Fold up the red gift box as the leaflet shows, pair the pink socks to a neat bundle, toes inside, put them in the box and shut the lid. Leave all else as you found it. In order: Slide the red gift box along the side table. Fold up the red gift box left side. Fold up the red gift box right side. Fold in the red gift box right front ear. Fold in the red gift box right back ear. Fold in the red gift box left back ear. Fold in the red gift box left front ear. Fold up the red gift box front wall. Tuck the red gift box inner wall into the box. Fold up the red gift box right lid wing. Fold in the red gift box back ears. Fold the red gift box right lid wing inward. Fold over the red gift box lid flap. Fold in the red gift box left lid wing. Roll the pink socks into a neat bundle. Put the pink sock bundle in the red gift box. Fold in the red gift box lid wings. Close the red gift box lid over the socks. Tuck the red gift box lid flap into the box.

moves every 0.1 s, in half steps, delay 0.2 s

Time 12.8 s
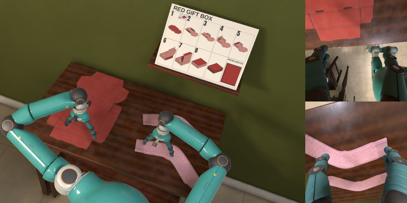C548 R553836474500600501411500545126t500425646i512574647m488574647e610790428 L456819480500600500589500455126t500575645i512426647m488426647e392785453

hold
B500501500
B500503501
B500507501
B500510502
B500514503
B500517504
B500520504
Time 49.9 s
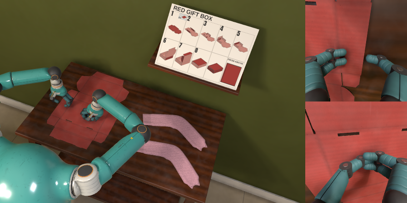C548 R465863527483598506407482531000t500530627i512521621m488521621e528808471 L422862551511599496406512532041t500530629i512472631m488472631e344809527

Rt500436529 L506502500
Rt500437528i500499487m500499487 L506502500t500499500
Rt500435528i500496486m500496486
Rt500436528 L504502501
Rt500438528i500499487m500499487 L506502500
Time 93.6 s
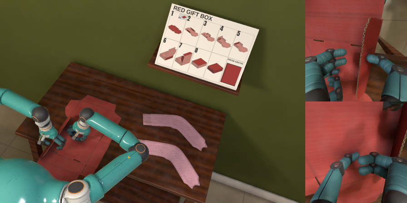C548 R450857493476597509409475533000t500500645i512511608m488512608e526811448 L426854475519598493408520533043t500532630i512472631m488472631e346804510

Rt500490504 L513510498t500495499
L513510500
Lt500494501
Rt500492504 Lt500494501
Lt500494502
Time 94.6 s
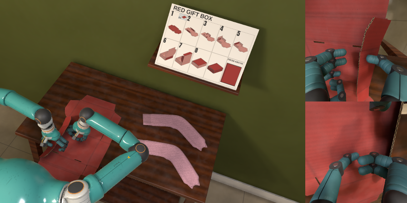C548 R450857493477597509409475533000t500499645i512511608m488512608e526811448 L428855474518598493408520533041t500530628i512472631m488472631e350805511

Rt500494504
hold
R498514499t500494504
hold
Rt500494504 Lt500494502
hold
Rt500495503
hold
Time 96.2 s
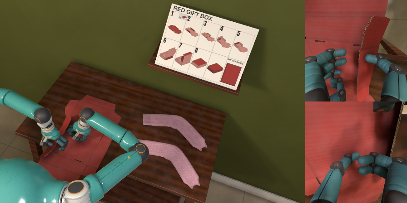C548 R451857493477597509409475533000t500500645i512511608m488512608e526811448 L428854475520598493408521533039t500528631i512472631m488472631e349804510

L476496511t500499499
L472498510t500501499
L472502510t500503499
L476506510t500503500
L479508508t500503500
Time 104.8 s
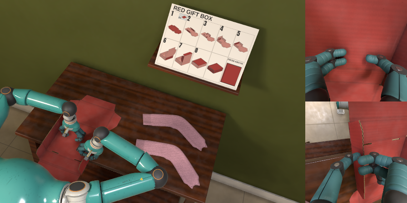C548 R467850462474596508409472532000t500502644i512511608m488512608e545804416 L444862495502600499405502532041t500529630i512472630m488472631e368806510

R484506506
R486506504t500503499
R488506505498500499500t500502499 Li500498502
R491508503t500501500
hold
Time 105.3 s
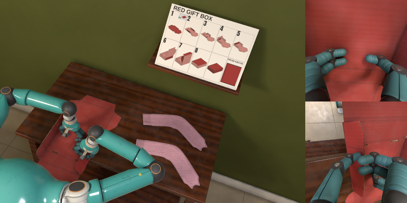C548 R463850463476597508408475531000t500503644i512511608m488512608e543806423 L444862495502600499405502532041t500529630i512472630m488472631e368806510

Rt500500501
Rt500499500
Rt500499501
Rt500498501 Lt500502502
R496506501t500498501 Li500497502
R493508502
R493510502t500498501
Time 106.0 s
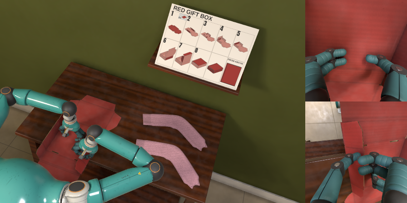C548 R462851463476597507408475531000t500503644i512511608m488512608e542807425 L444862495502600499405502532041t500529629i512472630m488472631e368806510

R495510503t500498501
hold
hold
R504506499t500498502
R512500495
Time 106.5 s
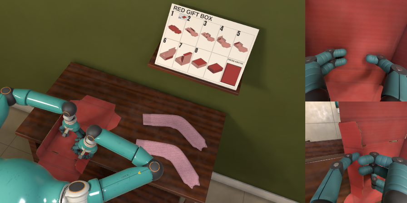C548 R462851463476597507408475531000t500500645i512511608m488512608e541807426 L444862495502600499405502532041t500529629i512472630m488472631e368806510

R523498492
R530496490
R532498491
R532502491
R532508491
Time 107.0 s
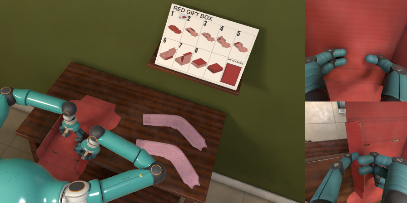C548 R467850461476597507408475531000t500499646i512511608m488512608e544805418 L444862495502600499405502532041t500529629i512472630m488472631e368806510

R530512492t500501500
R525514495t500501499 Li500497502
R518514495 Li500497503m500498501
Rt500501499
hold
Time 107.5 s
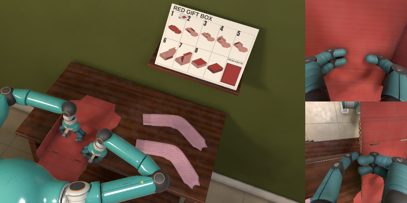C548 R474852459476597507408475531000t500499646i512511608m488512608e547803410 L444862495502600499405502532041t500529629i512472630m488472631e368806510

hold
hold
R497500489
R492500477
R490500470
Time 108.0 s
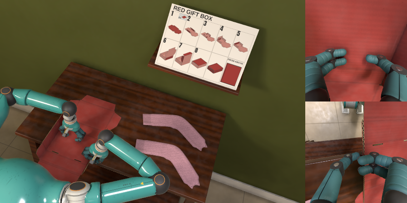C548 R475853459476597507408475531000t500500646i512511608m488512608e547803408 L444862495502600499405502532041t500529629i512472631m488471631e368806510

R490498472500498500500e504538495
R492498479e499606518 Li500496502
R497500489499502502500e491618524
Re492566512
hold
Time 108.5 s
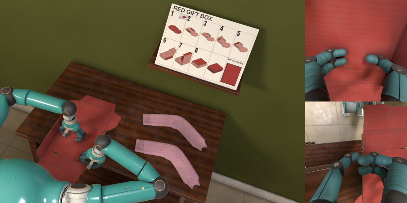C548 R472852452476597507408475530000t500500646i512511608m488512608e547812408 L444862495502600499405502532041t500529629i512472631m488471631e368806510

L500514500t500503502
hold
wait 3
R501502502 L500516500
Re498502499 Le500504500
R500502500e499500498 Li500496503e499502498
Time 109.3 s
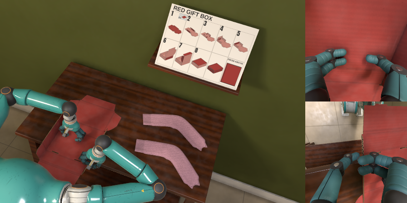C548 R472852452476597507408475531000t500500646i512511608m488512608e546820409 L444862495502600499405502532041t500530629i512472630m488471631e368806510

R500502500e498496493 Le499498498
Re498492491 Lm500498502e499496496
Re497488489 L498518499i500495503e499494496
Re497486489 Le499492496
R500504500e498484487 Le500490494
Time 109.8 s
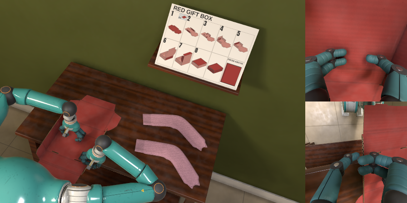C548 R472852452476597507408475531000t500500646i512511608m488512608e546819408 L444862495502600499405502532041t500530629i512472630m488472631e368804510

Re496482484 Le500490494
Re496478484 Lt500502502e500488492
Re496480484 Le500486492
Re496482486 L498520501m500498501e503488490
Re494480486 Le503488490
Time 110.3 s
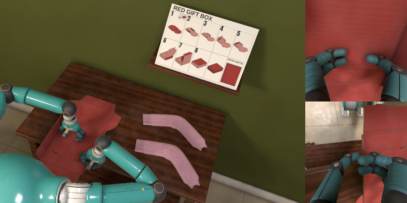C548 R472853452476597507408475531000t500500646i512511608m488512608e545815405 L444862495502600499405502532041t500530629i512472631m488471631e368799508

Re494478486 Li500494502e503486489
Re492478485 Le503486489
Re492478485 L496518501e502486486
Re493476483 Li500494503e503484484
Re491474483 Le505482483
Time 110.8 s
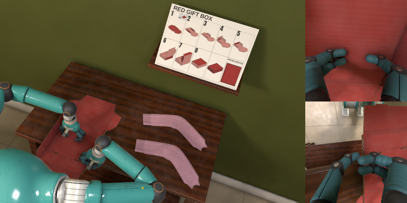C548 R472853452476597507408475531000t500500646i512511608m488512608e544809401 L444862495502600499405502532041t500530629i512471630m488471631e369792505

R500500500e491478487 L498516501e505486485
Re493484489 Le504492487
R500500500 Li500495503m500499501
R501496502e497490495 L498514501e502498492
hold
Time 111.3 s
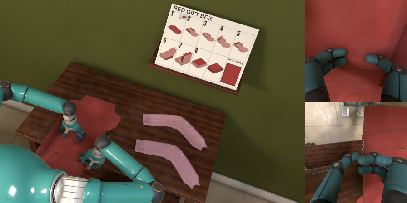C548 R472852452475597507408474531000t500500646i512511608m488512608e541803397 L444862495502600499405503532041t500529629i512471630m488471631e369786501

R501498502 Lm500500502
Lt500502502m500500501
L498516501
L498514501
Li500496503m500500501
R504496514
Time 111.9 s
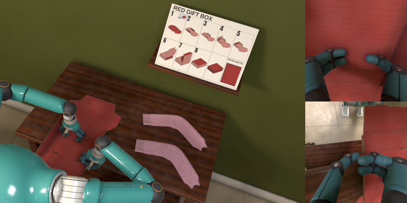C548 R472853451475597507408474531000t500500646i512511608m488512608e541803396 L444862495502600499405503532042t500530630i512471631m488471631e369785501

R509492534502500499500 Lm500501501
R511494545
R511496547 Li500496502
R501494538
R487490523
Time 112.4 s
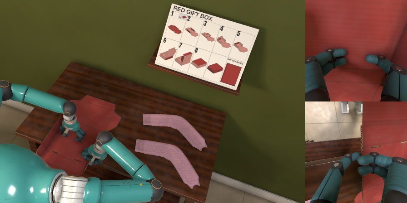C548 R474851458476597508408475531000t500500646i512511608m488512608e540803400 L444862495502600499405503532042t500530630i512471631m488471631e370785501

R480488511 Lm500501500
R474488509
R474494509 Lt500501502
R472498510
R474500511t500503499
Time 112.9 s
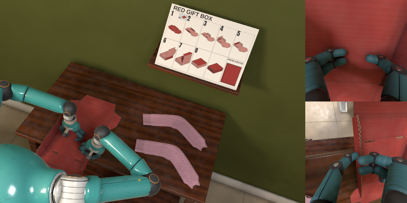C548 R470849463476597508408475531000t500498646i512511608m488512608e538804407 L444862495502600499405502532042t500530630i512471631m488471631e370785501

R476504510
R481506509
R483508507t500504498
R488506505t500505498 Lt500501501
R491506503t500505497 Li500497502
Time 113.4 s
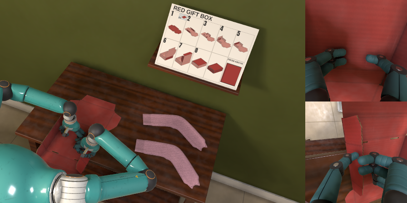C548 R464850465476597508408475531000t500498647i512511608m488512608e534807413 L444862495502600499405502532041t500530630i512471631m488471631e370785501

hold
hold
Rt500505498
hold
hold
hold
hold
hold
hold
hold
Li500497502
Lt500500501
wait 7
Li500498502
hold
Lt500499501
Rt500505498
hold
hold
hold
hold
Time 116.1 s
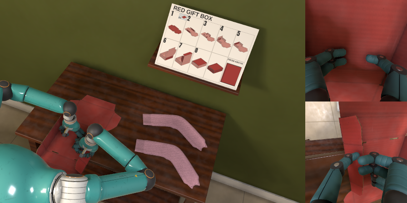C548 R463850466476597508408475531000t500501645i512511608m488512608e533808414 L444862495502600499405502532041t500530629i512471631m488472631e370785501

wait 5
Rt500504497
hold
hold
hold
Rt500502499
Rt500502500
Li500499502
Rt500501500
Rt500501500 Lt500499500
hold
hold
Rt500500501
L498516501
Lm500499500
Rt500499500 Lt500499501
hold
hold
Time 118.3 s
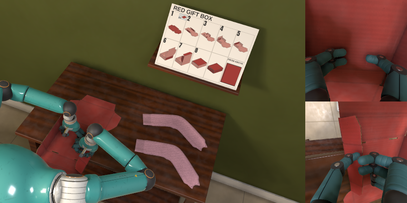C548 R463850466476597509408475531000t500501645i512511608m488512608e533808414 L444862495503600499405503532041t500529629i512471630m488472630e369785501

hold
Rt500499501
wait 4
Lm500499501
Rt500498501
Lt500500502
hold
Li500499503
hold
Rt500498502
hold
R499506502
R498510501
R498512501 Lt500501501
R495512503
R495514503
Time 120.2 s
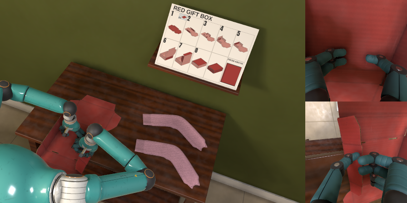C548 R462850466476597509408475531000t500501646i512511608m488512608e533808414 L444862495502600499405502532041t500529630i512472631m488471631e370785501

R495516503 L496516501
R501502502 Li500498502
R502500501t500497502 Lt500500501
hold
Rt500497501 Li500498502
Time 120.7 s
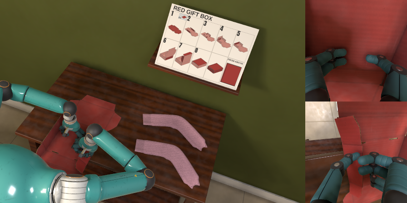C548 R462850466476597508408475531000t500501646i512511608m488512608e533808414 L444862495503600499405503532041t500530629i512472631m488472631e369785501

hold
Li500498502
R502506499t500498501
R506506494499502502500
R512504489 Lm500500501
R522500488
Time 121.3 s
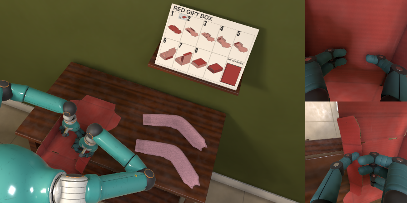C548 R462850466476597509408474531000t500499646i512511608m488512608e533808414 L444862495503600499405503532041t500529629i512471631m488471631e369785501

R531496488
R535498490
R536502490t500501500
R535510490 Lt500501502
R530512492t500502499
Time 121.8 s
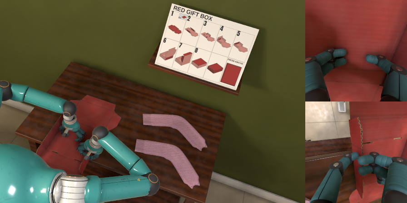C548 R469849462475596509409474531000t500498647i512511608m488512608e537805407 L444862495503600499405503532041t500529629i512471631m488471631e369785501

R523514494
R512510489
R495506467
R483502447
R477500439 Lt500502501m500501500
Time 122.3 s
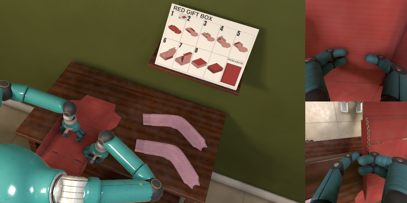C548 R475852459475597509409474531000t500500646i512511608m488512608e540803400 L444862495502600499405503532041t500529629i512471631m488471631e369785501

R479498446
R488500471
hold
Lm500501501
R500500500
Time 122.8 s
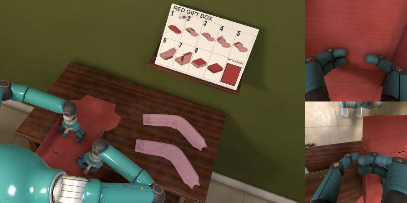C548 R470852447476597509409474531000t500500646i512511608m488512608e541802394 L444862495503600499405503532041t500530629i512472630m488471630e369785501

R503500511
R509498538
R514498563
R514496571 Li500497503
R504494562 Lt500501502
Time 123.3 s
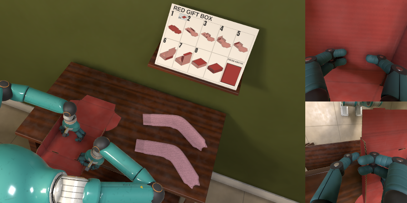C548 R471852452475597509409474531000t500500646i512511608m488512608e541802396 L444862495503600499405503532041t500530629i512472630m488472631e369785501

R488492538
R476492518 Lm500500501
R471494512500500500500
R471498512
R472502510t500502499 Li500496502
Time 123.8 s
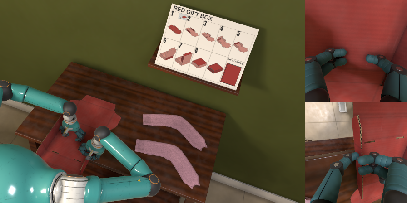C548 R469850463475597508409474531000t500499646i512511608m488512608e537805406 L444862495503600499405503532041t500530629i512472631m488472631e369785501

R474506509t500503499
R479508506t500504498
R486508506
R491508503t500504498
R493506504t500504498
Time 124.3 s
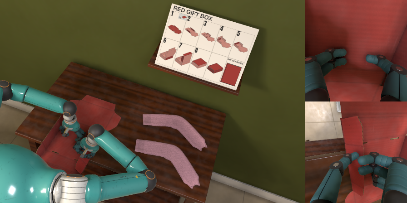C548 R463850465475597508409474531000t500498647i512511608m488512608e534808412 L444862495503600499405503532041t500529629i512472631m488471631e369785501

Rt500505498
hold
Rt500506497
Rt500507497
hold
Rt500507497
Rt500507497
Rt500508497 Lm500501500
Lt500501501
Rt500508496
